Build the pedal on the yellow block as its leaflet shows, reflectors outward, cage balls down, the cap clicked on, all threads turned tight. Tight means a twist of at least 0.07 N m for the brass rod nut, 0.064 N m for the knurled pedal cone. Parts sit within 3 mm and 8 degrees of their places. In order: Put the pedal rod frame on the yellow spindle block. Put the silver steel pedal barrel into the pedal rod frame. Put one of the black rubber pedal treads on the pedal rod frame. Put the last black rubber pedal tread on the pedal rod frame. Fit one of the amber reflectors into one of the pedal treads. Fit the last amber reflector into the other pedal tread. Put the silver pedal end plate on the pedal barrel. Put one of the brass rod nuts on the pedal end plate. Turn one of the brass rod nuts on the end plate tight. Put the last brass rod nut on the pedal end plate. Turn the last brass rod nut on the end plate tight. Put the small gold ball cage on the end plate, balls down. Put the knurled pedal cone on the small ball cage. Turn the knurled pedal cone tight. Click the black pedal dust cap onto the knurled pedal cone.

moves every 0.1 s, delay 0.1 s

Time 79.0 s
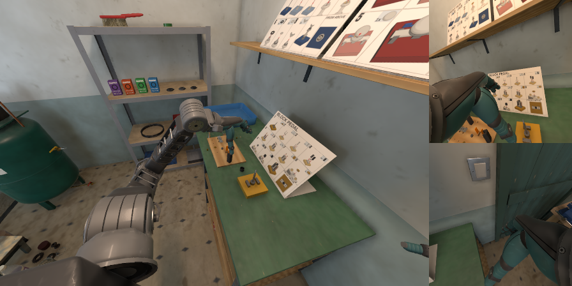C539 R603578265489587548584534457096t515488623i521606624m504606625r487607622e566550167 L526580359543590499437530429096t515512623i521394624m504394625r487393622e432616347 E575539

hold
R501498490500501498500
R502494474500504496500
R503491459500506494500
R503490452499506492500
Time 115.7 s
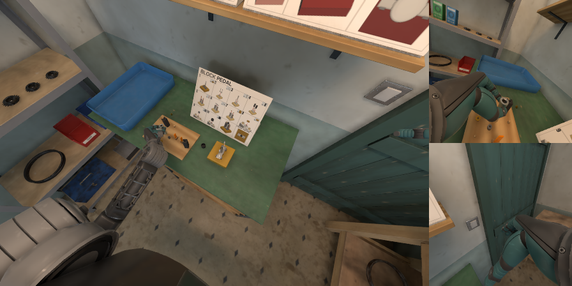C564 R605556285501582557600500499096t515488623i521606624m504606625r487607622e618546181 L439650348530559575593499464003t515464624i516438625m506455563r489456555e400639228 E531564

L551485485500506499500e516508508
L550486485500506500500e511507515
L549485486501506500500e510506519
L549486486500507500500e518508516
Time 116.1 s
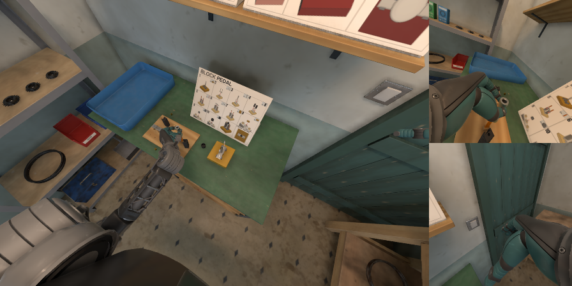C564 R605556285501582557600500499096t515488623i521606624m504606625r487607622e618546181 L459645342536559573590498457003t515464624i516438625m506455563r489456555e405641231 E531564

L550486485500507499500e519507521
L551486485500506499500e519507526
L550485486500506500500e520505530
L550486486500506500500e524504529
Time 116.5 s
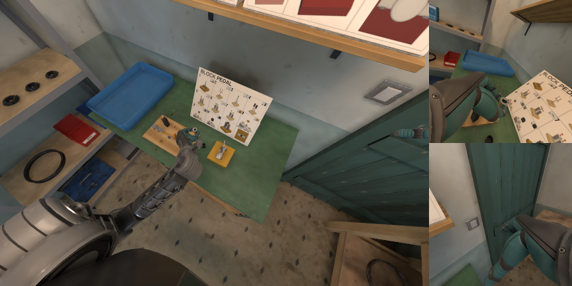C564 R605555285501582557600500499096t515488623i521606624m504606625r487607622e618546181 L481638335543558569586498449003t515464624i516438625m506455563r489456555e413644241 E531564

L549488486500506500500e526503529
L546493486500506500500e523501526
L539501489500505500500e520500515
L524513493e509500504
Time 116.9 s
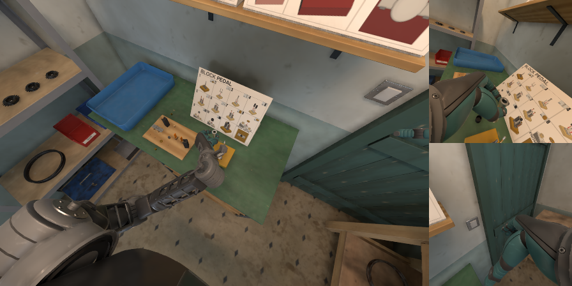C564 R605556285501582557600500499096t515488623i521606624m504606625r487607622e618546181 L505634328549558565581499441003t515464624i516438625m506455563r489456555e426645254 E531564

L510522496499502499500e495500503
L502516499e491499504
hold
L500500500
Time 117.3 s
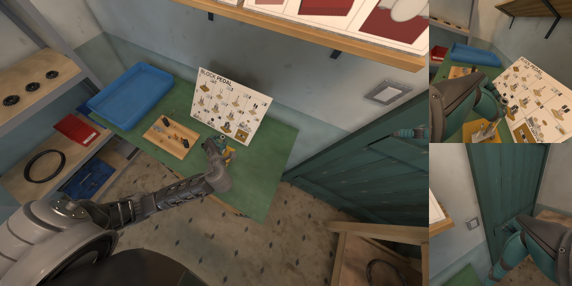C564 R605556285500582557600500499096t515488623i521606624m504606625r487607622e618546181 L509640327551558564579498439003t515464624i516438625m506455563r489456555e425645255 E531564

hold
hold
hold
L502505500501500502500
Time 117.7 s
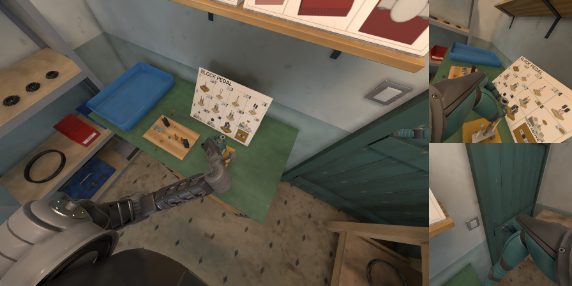C564 R605556285500582557600500499096t515488623i521606624m504606625r487607622e618546181 L509640327551558564579497439003t515464624i516438625m506455563r489456555e425645255 E531564

L503511499502500503500
L502515499
L500519500500500501500
L500524500
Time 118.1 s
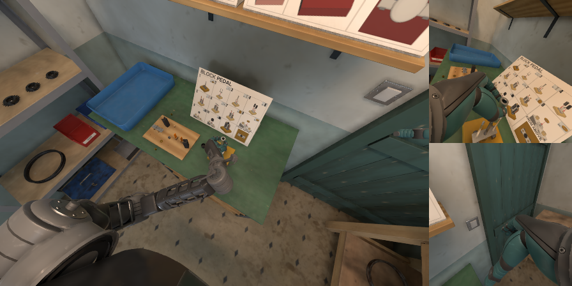C564 R605556285501582557600500499096t515488623i521606624m504606625r487607622e618546181 L510645327549558565579501439003t515464624i516438625m506455563r489456555e424645254 E531564

L500528500
L500530500e493500499
L500530500
L500526500
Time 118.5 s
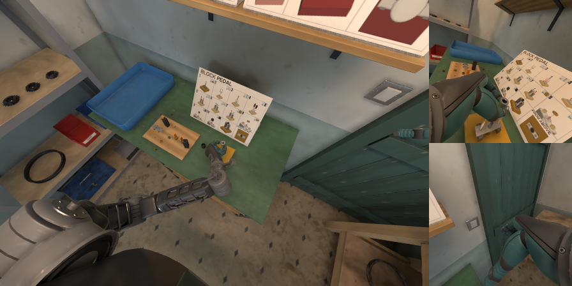C564 R605556285501582557600500499096t515488623i521606624m504606625r487607622e618546181 L510658327549558565579501439003t515464624i516438625m506455563r489456555e422645253 E531564

L500520499
L500510500
hold
hold
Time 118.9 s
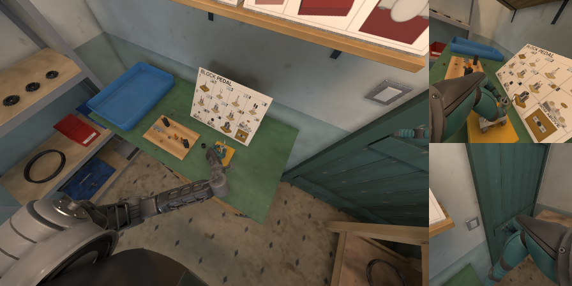C564 R605555285501582557600500499096t515488623i521606624m504606625r487607622e618546181 L510665327549558565579501439003t515464624i516438625m506455563r489456555e421645252 E531564

L500500500
Lt502493498i501507498
Lt500498499i500502499
Lt500501500i500499500
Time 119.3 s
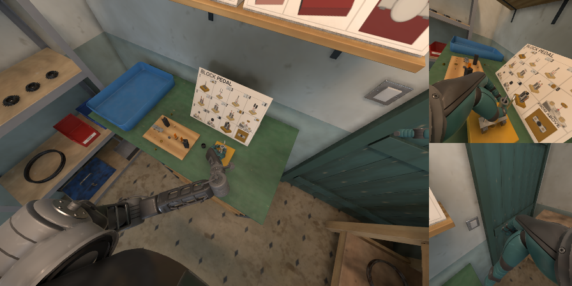C564 R605556285501582557600500499096t515488623i521606624m504606625r487607622e618546181 L510665327549559565579501439003t516465624i516438625m506455563r489456555e421645252 E531564

Lt500503500i500497500
Lt500505500i500495500
Lt500509500i500493500m500501505r500502504
Li500497500m500502507r500501505
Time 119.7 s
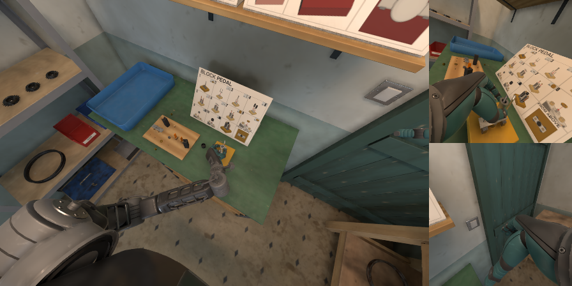C564 R605556285501582557600500499096t515488623i521606624m504606625r487607622e618546181 L510665327549559565579501439012t515470624i516432625m506455564r489457556e421645252 E531564

Li499499501m500502507r501501505
Lt500502501m500501505r501501505
Lm500501505r500501505
Lm500500504r500501504
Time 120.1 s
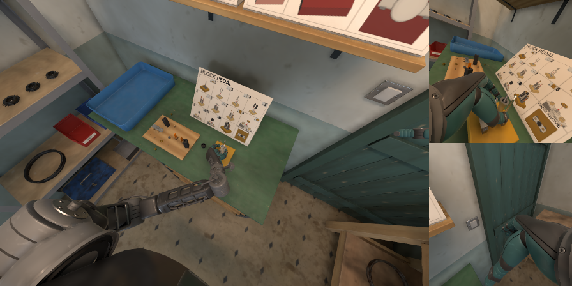C564 R605556285500582557600500499096t515488623i521606624m504606625r487607622e618546181 L510665327549559565579501439016t515475624i515431626m507457571r490459562e421645252 E531564

Lm500499505r500501503
Lm499498504
Lm499498504
hold
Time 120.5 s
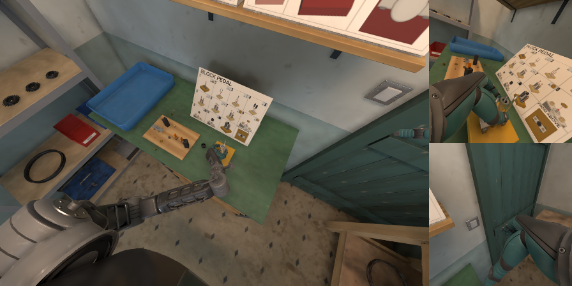C564 R605556285501582557600500499096t515488623i521606624m504606625r487607622e618546181 L510665327549559565579501439017t515475625i515431626m506456576r490460566e421645252 E531564

Lm500500501
L501500500
hold
Lm500500499
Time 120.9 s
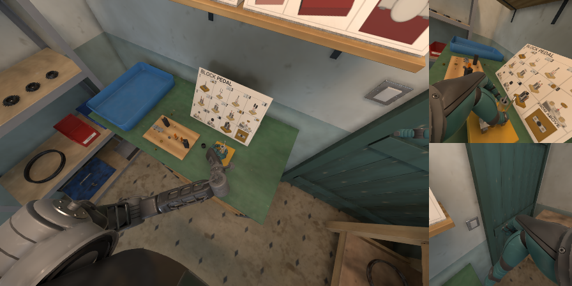C564 R605556285501582557600500499096t515488623i521606624m504606625r487607622e618546181 L510665327549559565579501439017t515475625i515431626m506456577r490460566e421645252 E531564

hold
Lm500500498
L496495495
L489487485m500501498
L479480477500502500500e474496491
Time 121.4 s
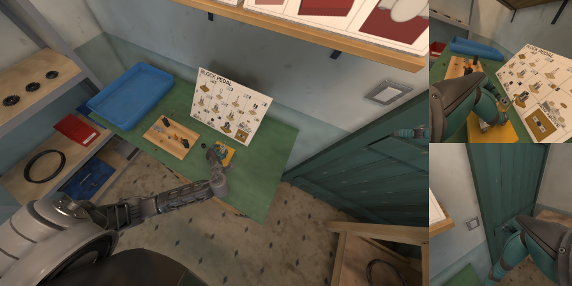C564 R605555285501582557600500499096t515488623i521606624m504606625r487607622e618546181 L509664326549558565579501439017t515475625i515431626m506456575r490460566e421645251 E531564

L469475474500504500500e461492492
L458480485500509500500e442482498
L450494505500517500500e423467503
L446504520500522500500e417454498
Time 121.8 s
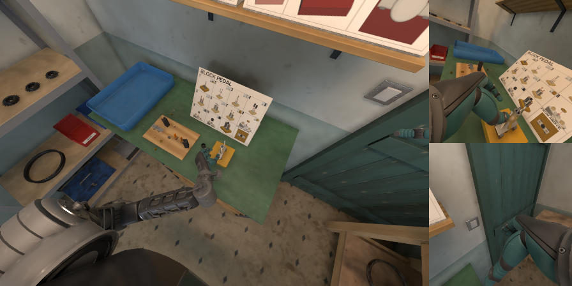C564 R605555285500582557600500499096t515488623i521606624m504606625r487607622e618546181 L497655317554559561575501434016t515475625i515431626m506457574r490460566e403641249 E531564

L446506526500524499500e424445493
L448507526500525499500e430432505
L448507527500525499500
L448507529500525499500e458431515
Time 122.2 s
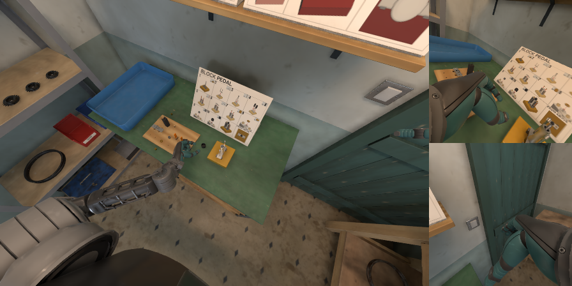C564 R605556285500582557600500499096t515488623i521606624m504606625r487607622e618546181 L471657327574558535542500409016t515475625i515431626m506457574r490460566e364608252 E531564

L449508528499525500500e475451504
L455510525499524500500
L464511524500522499500
L480513519501516499500
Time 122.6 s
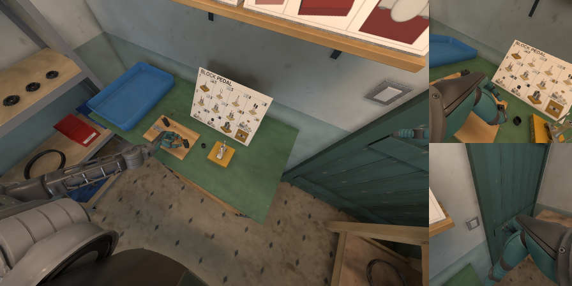C564 R605556285500582557600500499096t515488623i521606624m504606625r487607622e618546181 L451661338581558505507499400016t515475625i515431626m506457574r490460566e356592257 E531564

L501515509501508499500
L512513500500503500500
L509506499
hold
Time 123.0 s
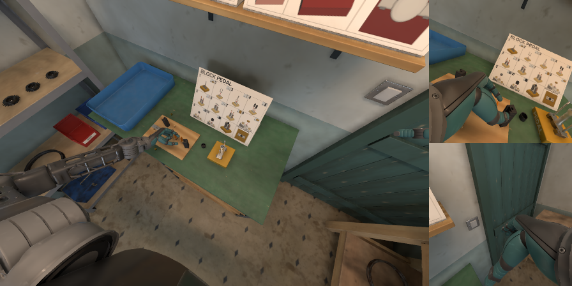C564 R605555285501582557600500499096t515488623i521606624m504606625r487607622e618546182 L450666341582557496495499400016t515475625i515431626m506457574r490460566e358595260 E531564

hold
hold
L500500500
hold
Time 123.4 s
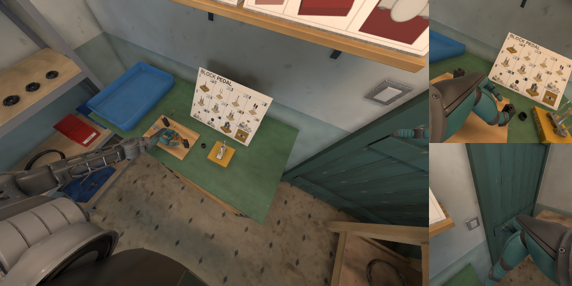C564 R605556285501582557600500499096t515488623i521606624m504606625r487607622e618546181 L451667341582557496495499400016t515475625i515431626m506457574r490460566e358595260 E531564

hold
hold
L499501500
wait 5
Le499496503
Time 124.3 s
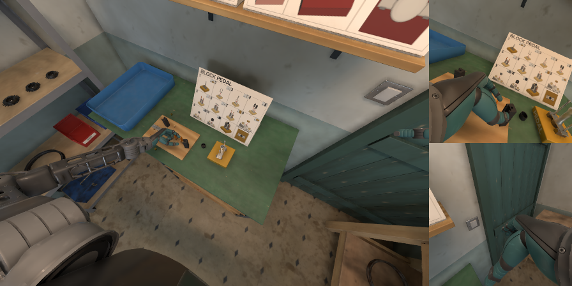C564 R605556285501582557600500499096t515488623i521606624m504606625r487607622e618546181 L451667341582557496495499400016t515475625i515431626m506457574r490460566e359595260 E531564

hold
Le499495504
hold
L500500500
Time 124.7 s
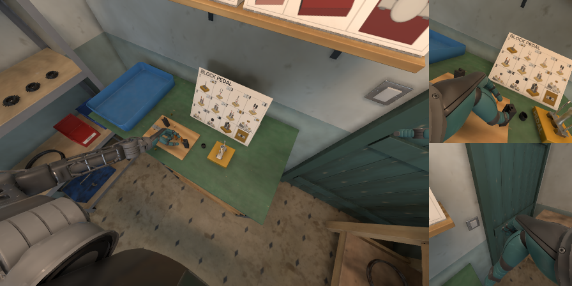C564 R605556285501582557600500499096t515488623i521606624m504606625r487607622e618546181 L451667341582557496495499400016t515475625i515431626m506457574r490460566e358594262 E531564

Le499496504
hold
Le500496504
Le500495505
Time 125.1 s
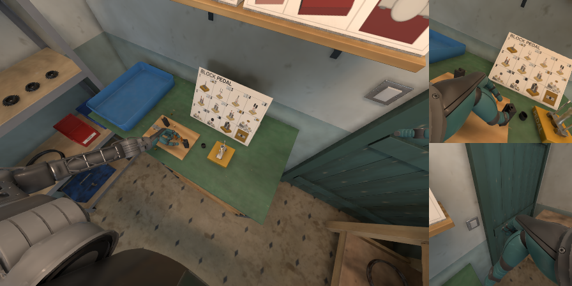C564 R605555285500582557600500499096t515488623i521606624m504606625r487607622e618546181 L451667341582558496495499400016t515475625i515431626m506457574r490460566e358592263 E531564

hold
Le499494505
Le500493507
L498498500e499491506
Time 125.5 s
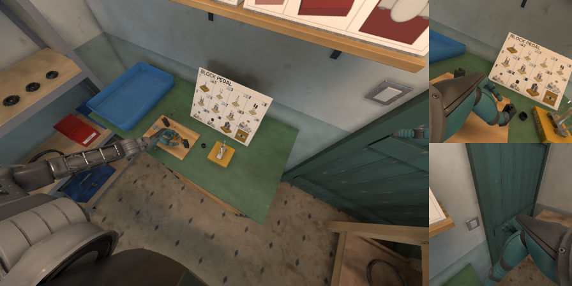C564 R605556285501582557600500499096t515488623i521606624m504606625r487607622e618546181 L451667341582558495495499400016t515475625i515431626m506457574r490460566e358590266 E531564

L488490501500499503500e494480501
L482481501500500508500e492477494
L494482500501501516500e494500479
L509486501502500524500e501527474
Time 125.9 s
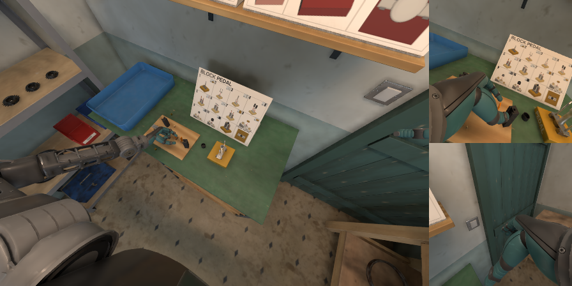C564 R605556285500582557600500499096t515488623i521606624m504606625r487607622e618546181 L446663341578562495495499400016t515475625i515431626m506457574r490460566e356583265 E531564

L520488499501501528500e508534489
L521489500501500529500e511522514
L518491501502500526500e511506531
L514493500502500521500e511494538
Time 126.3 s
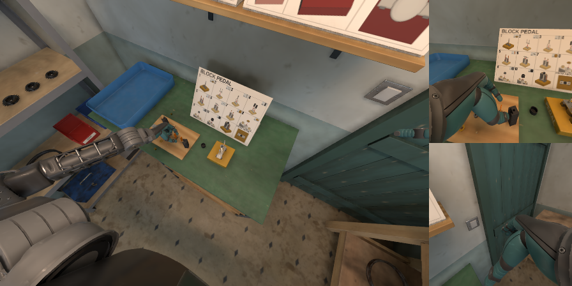C564 R605555285501582557600500499096t515488623i521606624m504606625r487607622e618546181 L452658341545589497495499400016t515475625i515431626m506457574r490460566e359594265 E531564

L513496499501500518500e511489540
L511498500501500517500e514495536
L510501501501499517500e517514524
L510505500500500516500e523533513
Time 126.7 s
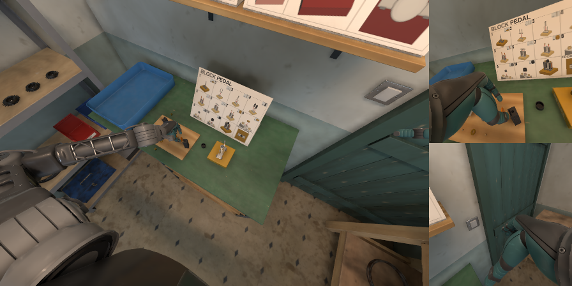C564 R605556285501582557600500499096t515488623i521606624m504606625r487607622e618546181 L457657341518598499496500400016t515475625i515431626m506457574r490460566e366594280 E531564

L512507499500501515500e526542506
L510513499501500510500e522538498
L505520499501500505500e514526493
L501516499
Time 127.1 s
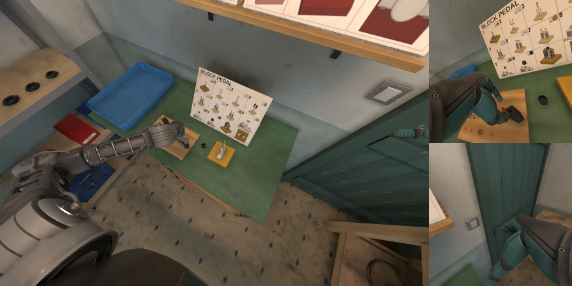C564 R605555285501582557600500499096t515488623i521606624m504606625r487607622e618546181 L460661341501600500496500400016t515475625i515431626m506457574r490460566e374609280 E531564

L500506500
hold
hold
hold
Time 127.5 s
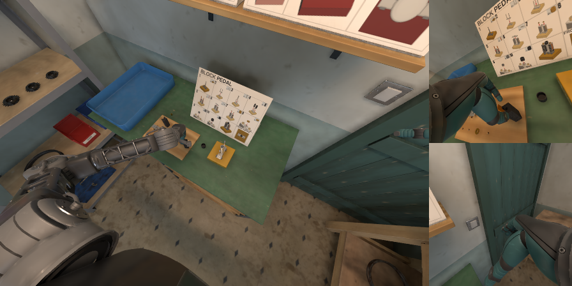C564 R605556285501582557600500499096t515488623i521606624m504606625r487607622e618546181 L460664341499600500496500400016t515475625i515431626m506457574r490460566e375610279 E531564

L500484500500503500500
L499471500500508500500
L499476501500518500500
L499489500499527500500
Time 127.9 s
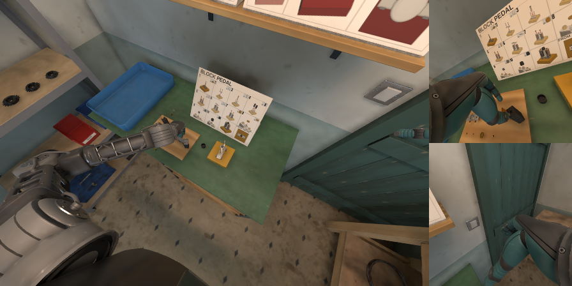C564 R605555285500582557600500499096t515488623i521606624m504606625r487607622e618546181 L460657341500600501487500401016t515475625i515431626m506457574r490460566e373606281 E531564

L500497499499531499500
L500499500500531499500
L500500500500531499500
L500501499499532499500
